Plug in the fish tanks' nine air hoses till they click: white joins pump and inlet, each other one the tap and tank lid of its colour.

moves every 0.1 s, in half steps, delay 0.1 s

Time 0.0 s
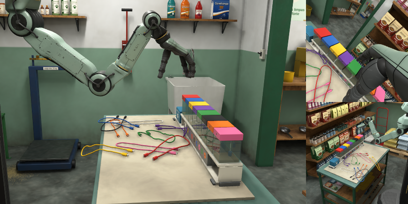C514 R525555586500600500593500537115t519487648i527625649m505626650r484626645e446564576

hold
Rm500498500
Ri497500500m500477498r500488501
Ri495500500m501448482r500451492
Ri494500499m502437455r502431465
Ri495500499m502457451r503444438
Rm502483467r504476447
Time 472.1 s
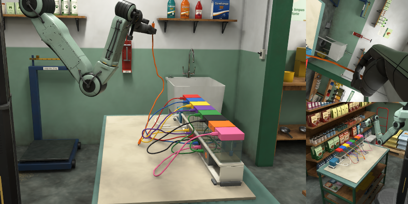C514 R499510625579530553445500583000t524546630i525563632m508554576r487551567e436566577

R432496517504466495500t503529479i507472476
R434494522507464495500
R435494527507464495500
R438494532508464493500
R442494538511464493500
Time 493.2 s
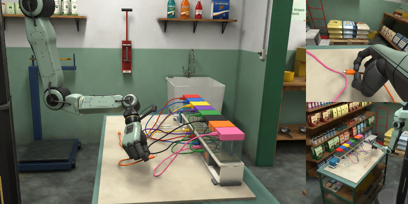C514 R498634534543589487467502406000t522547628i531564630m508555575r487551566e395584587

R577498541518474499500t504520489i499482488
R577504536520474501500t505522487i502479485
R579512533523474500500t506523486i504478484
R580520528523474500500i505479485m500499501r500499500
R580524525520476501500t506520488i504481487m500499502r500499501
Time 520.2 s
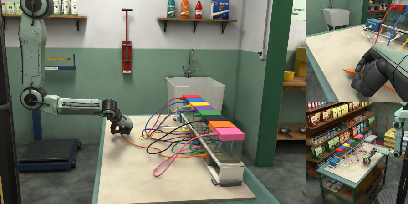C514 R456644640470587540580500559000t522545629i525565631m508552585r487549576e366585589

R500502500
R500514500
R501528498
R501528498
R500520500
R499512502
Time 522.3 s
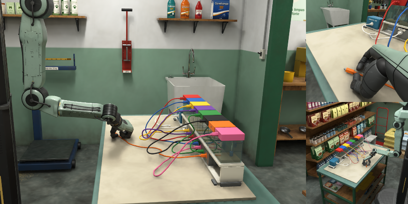C514 R457650640471587540580500559002t523542627i524573630m508552590r487548579e368585589

hold
Rt499499501i500500501
Rt500504499i501496498m500500497r500500497
Rt500507498i501493497m500499496r500500496
Rt500506498i501495498m500500496
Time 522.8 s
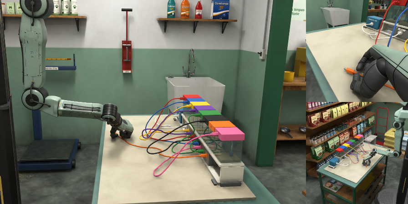C514 R456650640471587540580500559001t523542627i524571629m508552588r487548578e368585589

Rt499497502i499504502m500500503r500500503
Rt498494503m500500503r500500503
Rt498492503i499506502m500500503r500500504
R497500500t498492503m500501501r500500503
Rt498492503i499504502r500500501
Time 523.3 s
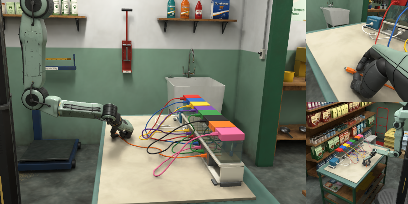C514 R457650640471587540580500559001t523542627i524573630m508552589r487548580e368585589

R498500499t498494503
R498504499i500499500r500500499
R497508500t499497501
R497512500t500502499i501496498m500500499r500500498
Rt499500500i500499499m499500500r500500499
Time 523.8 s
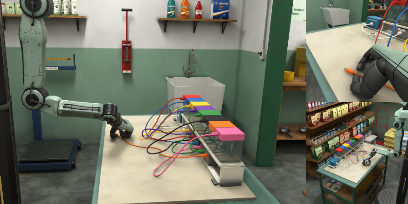C514 R457650640471587540580500559006t523538628i524574631m508553589r487548580e368585589

Rt499501501
Rm500500501r500500501
Rt498500502i500501501
hold
hold
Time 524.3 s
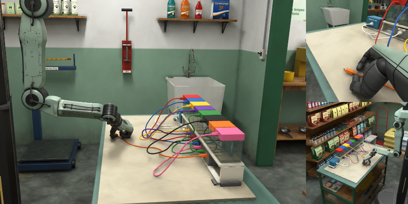C514 R457650640470587540580500559005t523539628i524573630m508553590r487548580e368585589

Rt497500502i499501501
R496508502t498502501i500498501
R494508501t498504501i500496501
R494508501t499504500i501495500
R494508501i501494500
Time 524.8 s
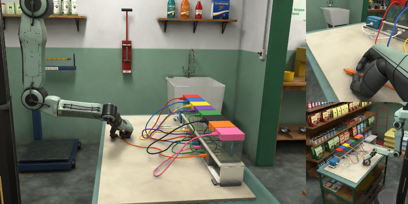C514 R456650639471587540580500559002t523541629i524571631m508553590r487548580e367585589

Rt499503500i500494500
Ri500495500
Rt499503500i500494499
Rt499504500i501494499
Ri500499499
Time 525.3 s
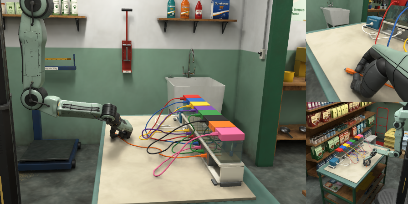C514 R456650639471587540580500559000t523543628i525564631m508553590r487548580e367585589

Rt499504500
Rt499505500
hold
Ri500499500
hold
Rt499505500
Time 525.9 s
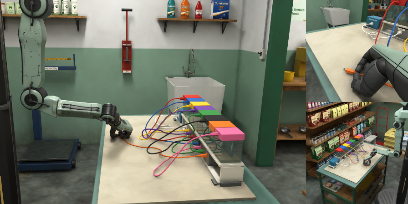C514 R456650639470587540580500559000t523544629i525565631m508553590r487548580e367585589

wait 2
Ri500499499
hold
Rt500504498i501495497m500500499r500500499
Rm500500497r500500498
hold
Rr500501498
R500502503m500500499
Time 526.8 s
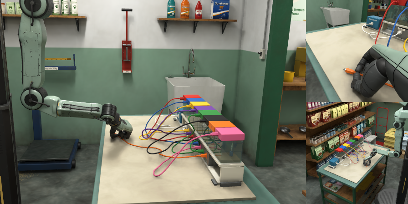C514 R456650639470587540580500559000t523544628i525564631m508553587r487548578e367585589

R500496503
R500484503
R503472500
R504466495m500499499r500500499
R505468494m500500498
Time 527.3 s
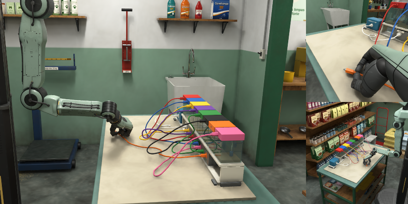C514 R456646639470587540580500559000t523544628i525564631m508553587r487549577e366585589

R504478498r500500499
R503490500m500500499r500500499
hold
hold
hold
hold
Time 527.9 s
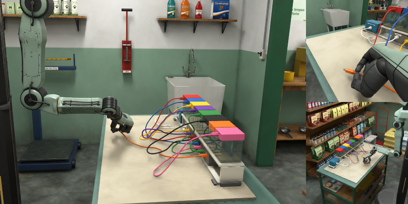C514 R457642639470587540580500559000t523544628i525564631m508553585r487549575e366585589

hold
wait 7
R503490493
R507476482
R511458468
R513444452
